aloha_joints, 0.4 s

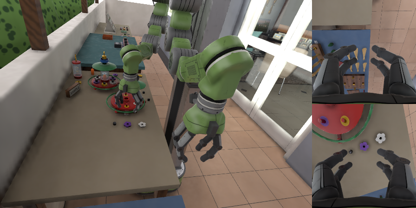R joints -65 5 42 52 137 124 52, 276 232 126, -1 -1 -100, -87 49 0, 71, tips 18 -48 147, 18 40 147, -18 42 147, -18 -40 147. L joints 83 0 65 51 70 -159 -15, 135 656 268, 0 0 -100, -100 3 0, 36, tips 18 26 146, 18 -26 146, -18 -26 146, -18 26 146. Torso joints 835. Base. Camera 333 938 611, -22 -81 -54, -97 18 13
[1.455, 0.007, 1.136, 0.898, 1.219, -2.780, -0.266, 0.28, 0.018, 0.026, 0.146, 0.018, -0.026, 0.146, -0.018, -0.026, 0.146, -0.018, 0.026, 0.146, -1.139, 0.091, 0.731, 0.909, 2.395, 2.156, 0.899, 0.57, 0.018, -0.048, 0.147, 0.018, 0.040, 0.147, -0.018, 0.042, 0.147, -0.018, -0.040, 0.147, 0.835, 0.000, 0.000, 0.000]

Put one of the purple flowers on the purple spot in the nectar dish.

[1.454, 0.009, 1.134, 0.896, 1.219, -2.780, -0.266, 0.29, 0.018, 0.026, 0.146, 0.018, -0.026, 0.147, -0.018, -0.026, 0.147, -0.018, 0.026, 0.147, -1.138, 0.159, 0.569, 0.843, 2.534, 1.903, 0.764, 0.37, 0.018, -0.033, 0.147, 0.018, 0.028, 0.147, -0.018, 0.029, 0.147, -0.018, -0.028, 0.147, 0.835, 0.000, 0.000, 0.000]
